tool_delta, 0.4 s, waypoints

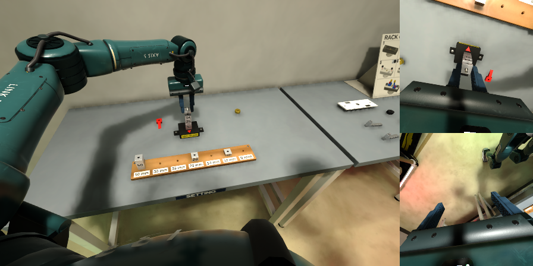R 489 139 -128, 0 100 0, -95 0 30, 110. L -47 380 518, 1 100 0, -98 1 -19, 23. Base. Head 18 44. Camera 501, 0 70 71, 100 0 0

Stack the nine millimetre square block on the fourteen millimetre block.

R500500500 L500500512500500500478 B500500500 E499500
